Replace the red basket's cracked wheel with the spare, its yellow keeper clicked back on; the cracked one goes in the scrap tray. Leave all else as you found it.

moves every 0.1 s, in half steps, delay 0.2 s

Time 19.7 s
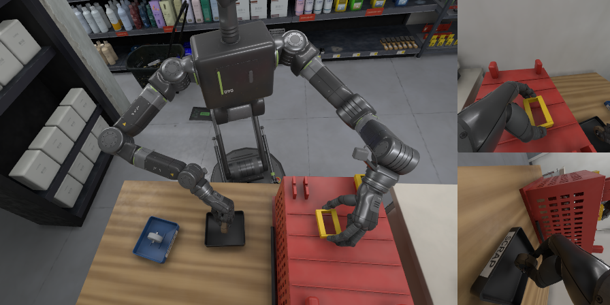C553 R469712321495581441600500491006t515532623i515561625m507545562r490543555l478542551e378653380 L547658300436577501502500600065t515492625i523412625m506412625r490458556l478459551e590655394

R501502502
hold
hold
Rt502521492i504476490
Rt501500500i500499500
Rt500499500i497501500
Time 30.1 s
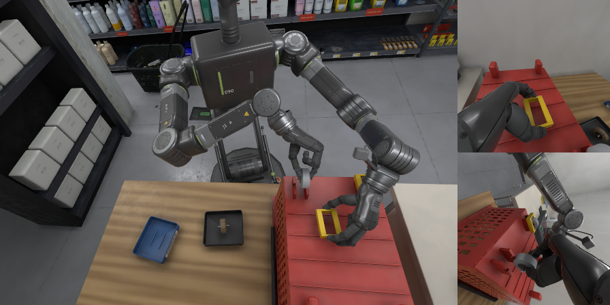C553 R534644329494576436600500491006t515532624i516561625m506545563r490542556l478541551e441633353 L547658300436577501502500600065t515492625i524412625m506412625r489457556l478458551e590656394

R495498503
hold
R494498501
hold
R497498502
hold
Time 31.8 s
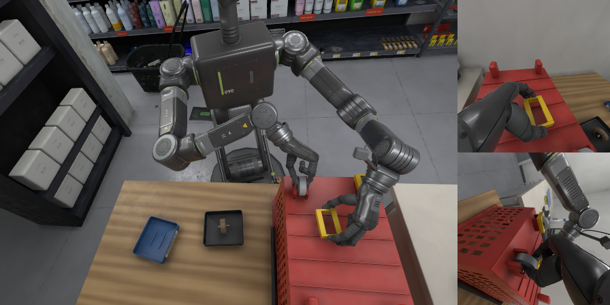C553 R533655329495576435600499492006t515532624i516561625m506545563r490542556l478541551e438641354 L547658300436577501502500600065t517492625i523412625m506412625r489457556l478458551e590656394

Rt505532486i507467483
Rt502512496i502488496 Lt502451486i499527497
Rt500499500i500501500
Rt500499500i500502500
Rt500499500i500502500
Rt500499500i500502500
Rt501495500i500505500m500500502r500499501l500499501 Lt501451486
Rt501492500i500507500m500501504r500499504l500499504
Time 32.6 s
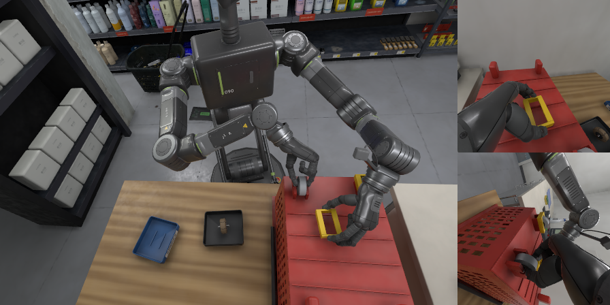C553 R534655329495576436600500492010t514529624i515564625m506545563r490542556l478541551e438641354 L547658300436577501502500600065t517492625i524412625m506412625r489457556l478458551e590656394

Rt501494500i500505500m500500505l500499503
Rt500498500m500500506r500499507l501499506
R497494504m500499505 L497494502
R497476511r500499505l501499504 L497474502
R496454521m500500502r500500502 L495452507
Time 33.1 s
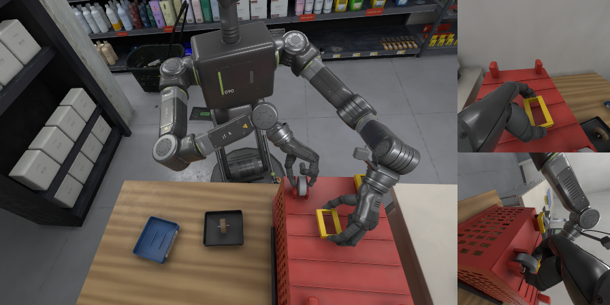C553 R534655329495576436600500492020t515523624i515571625m506545569r490541563l478540557e438641354 L547658300436577501502500600065t515492625i524412625m506412625r489457556l478458551e590656394

R482436533m500500502e495458496 L489436525500502500500
R464432543 L478436547500504500500
R439446546 L467454571502508499500
R418470546m500499501 L460480584502510499500e530514529
R407480543 L459496590502510499500
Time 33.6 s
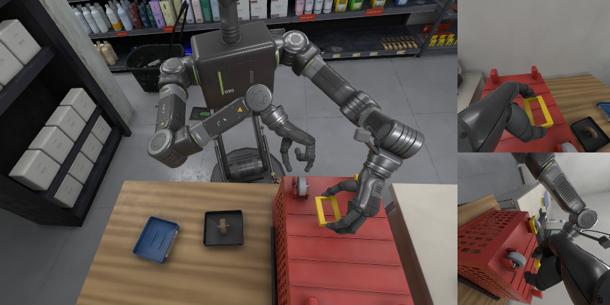C553 R529643336496576435600499492020t515523624i515571625m506544573r490540566l479539559e437634353 L544646306436577502504500600065t515492625i524412625m506412625r489457556l478458551e591652393

R407482543 L461502586502510499500
R410484544m500500501 L468504570503508501500
R412486543 L477508552
R427488534 L486506528
R446490526
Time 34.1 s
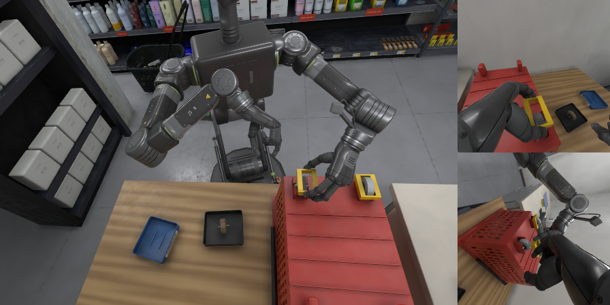C553 R507638347496576435600499493019t515523624i515571625m506543574r490540566l479539559e421633354 L536646326437577508511499599065t515492625i524412625m506412625r489457556l478458551e598656401

R471494514 L498498501500502500500
hold
hold
R499498503
L499498503
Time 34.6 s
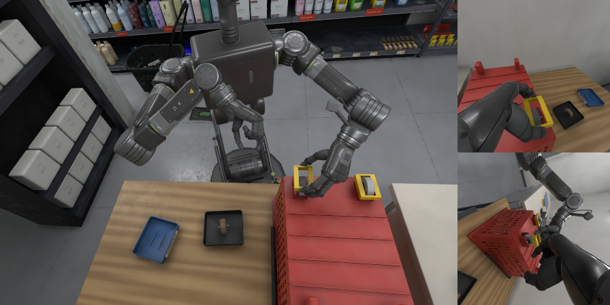C553 R498636351496576435600499492019t515523624i515571625m506543574r490540566l479539559e412632355 L534647328437577509512499599065t515492625i524412625m506412625r489457556l478458551e599658403

hold
hold
L501498502
hold
hold
hold
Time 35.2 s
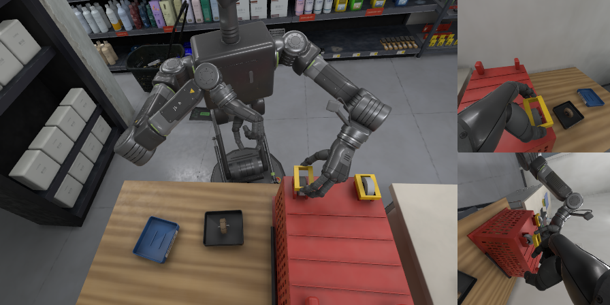C553 R498636351495576436600499492019t515523624i515571625m506543574r490540566l479539559e412632355 L535647328437577509512499599065t515492625i524412625m506412625r489457556l478458551e599658403

L497520504503496501500
L497542504503494501500
L497548504
L499536503
L498528501
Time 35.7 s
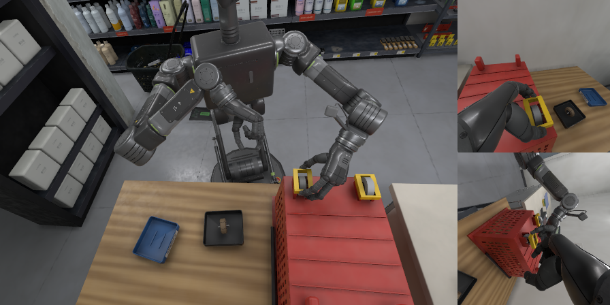C553 R498636351495576436600499492019t515523624i515571625m506543574r490540566l479539559e412632355 L535653328436577508510497600065t515492625i524412625m506412625r489457556l478458551e599660405

L498528501
L499532503
L501528502
L501530502503500498500
L499524503t502451486i497526497
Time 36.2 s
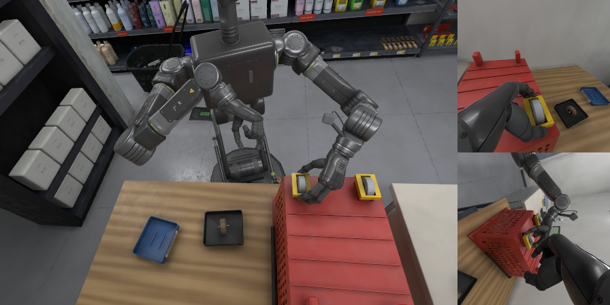C553 R498636351495576435600499492019t515523624i515571625m506543574r490540566l479539559e412632355 L534658328436576507509499600065t517492625i525412625m507412625r489457556l478458551e599664407

L499508503
L499492503
L499490503
hold
hold
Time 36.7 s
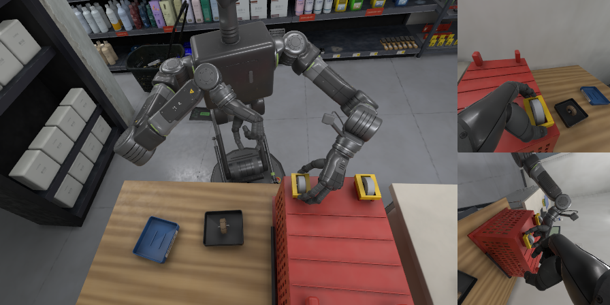C553 R498637351495576436600499492019t515523624i515571625m506543574r490540566l479539559e412632355 L534658328436577508510498600065t516492625i524412625m506412625r489457556l478458551e599664407

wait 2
Lt502474497i499513500m500513499
Lt501500500i500500501m500501500
Lt500501500i500499500m500499500
Lt500501500i500499500m500499500
Lt500501500i500498500m500499500
